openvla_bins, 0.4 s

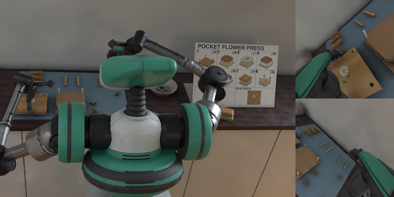R -138 -129 1773, -25 80 55, -41 -60 69, 96, tips 15 -27 114, 21 121 114, 4 121 116, -12 122 112, -29 118 91. L -506 21 1804, -13 79 59, 14 61 -78, 96, tips 15 32 111, 21 -125 112, 4 -125 113, -12 -125 109, -29 -121 88. Base. Camera 1184, 12 -79 -60

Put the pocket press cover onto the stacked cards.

128 128 128 128 128 128 255 128 128 128 128 128 128 128 128 128 128 128 128 128 128 128 128 130 130 128 128 128 255 128 126 129 128 131 130 128 130 129 128 130 129 129 129 129 128 128 128
